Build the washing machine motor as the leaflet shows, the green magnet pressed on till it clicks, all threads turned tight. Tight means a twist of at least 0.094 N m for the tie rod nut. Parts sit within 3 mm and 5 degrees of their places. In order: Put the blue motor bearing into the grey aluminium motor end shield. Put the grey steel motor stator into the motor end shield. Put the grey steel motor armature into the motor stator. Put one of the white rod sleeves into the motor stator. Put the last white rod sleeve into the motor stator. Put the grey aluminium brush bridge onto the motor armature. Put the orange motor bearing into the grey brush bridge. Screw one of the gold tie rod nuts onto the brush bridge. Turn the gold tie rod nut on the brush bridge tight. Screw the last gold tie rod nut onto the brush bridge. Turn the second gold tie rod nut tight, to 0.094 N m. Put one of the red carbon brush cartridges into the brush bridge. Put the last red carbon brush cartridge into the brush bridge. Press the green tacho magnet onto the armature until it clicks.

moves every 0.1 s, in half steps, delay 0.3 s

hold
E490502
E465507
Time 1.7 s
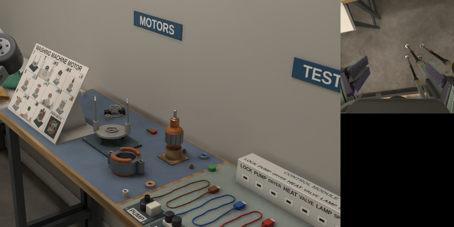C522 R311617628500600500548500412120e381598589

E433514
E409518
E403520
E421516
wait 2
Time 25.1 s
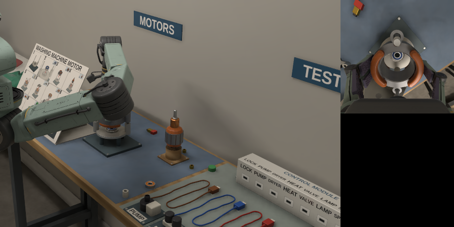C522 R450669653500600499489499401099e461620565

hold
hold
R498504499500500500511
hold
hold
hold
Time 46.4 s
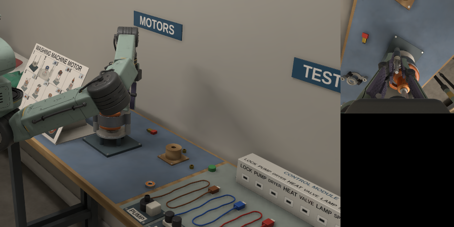C522 R464659652500600500464500407015e459615563

hold
hold
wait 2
R500478500500500500506
R500452500
R498424499
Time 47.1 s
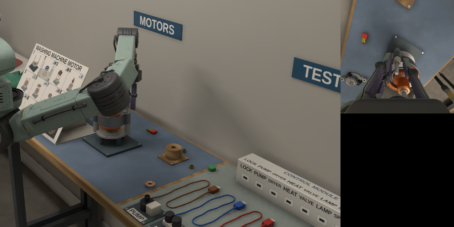C522 R464659652500600500464500407026e459616563

R496414498
R498424504
R499450506
R499476506
hold
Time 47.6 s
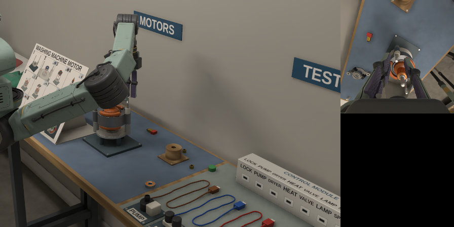C522 R464643651500600501464501407032e456608566

hold
hold
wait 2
B500504500
B500510500
B500518500
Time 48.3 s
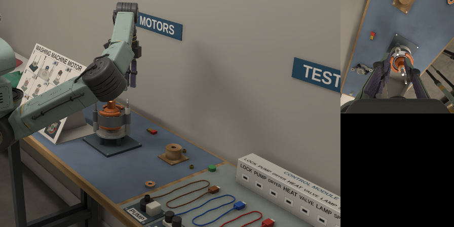C522 R464639652500600500464500407032e455607567

B500525500
B500531500
B500536500
B500540500
B500540500
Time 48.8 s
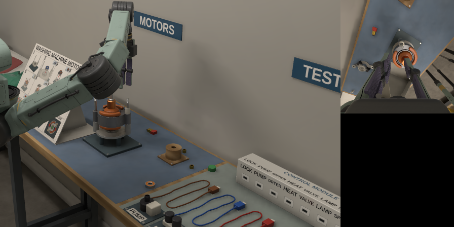C522 R457639660500600500464500407032e449607575

B500540500
B500538500
B500536500
B500531500
B500526500
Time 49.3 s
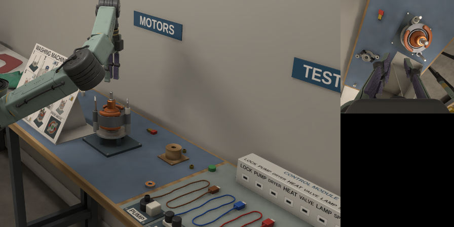C522 R444639676500600500464500407032e436607591

B500519500
B500512500
hold
hold
B500500500
